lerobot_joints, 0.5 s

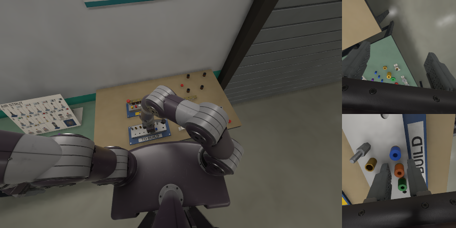R joints -48 39 52 69 0 20 -50, 316 100 57, 0 0 -100, -99 -14 0, 30. L joints 91 9 9 126 0 36 -28, 56 484 309, 0 -1 -100, -89 45 -1, 94. Torso joints 862. Base. Camera 4 -3 869, 46 -4 -89, -9 -100 0
{"right_j1.pos": -48.2, "right_j2.pos": 39.0, "right_j3.pos": 51.5, "right_j4.pos": 69.4, "right_j5.pos": 0.1, "right_j6.pos": 20.0, "right_j7.pos": -50.1, "right_grip.pos": 32, "left_j1.pos": 90.9, "left_j2.pos": 9.3, "left_j3.pos": 8.9, "left_j4.pos": 125.9, "left_j5.pos": 0.3, "left_j6.pos": 36.3, "left_j7.pos": -28.1, "left_grip.pos": 100, "t1.pos": 862.2, "forward.pos": 0.0, "left.pos": 0.0, "turn_left.pos": 0.0}

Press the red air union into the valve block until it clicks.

{"right_j1.pos": -44.6, "right_j2.pos": 30.6, "right_j3.pos": 53.9, "right_j4.pos": 76.7, "right_j5.pos": 0.2, "right_j6.pos": 18.7, "right_j7.pos": -53.9, "right_grip.pos": 32, "left_j1.pos": 90.9, "left_j2.pos": 9.1, "left_j3.pos": 8.9, "left_j4.pos": 126.1, "left_j5.pos": 0.3, "left_j6.pos": 36.2, "left_j7.pos": -28.1, "left_grip.pos": 100, "t1.pos": 862.1, "forward.pos": 0.0, "left.pos": 0.0, "turn_left.pos": 0.0}
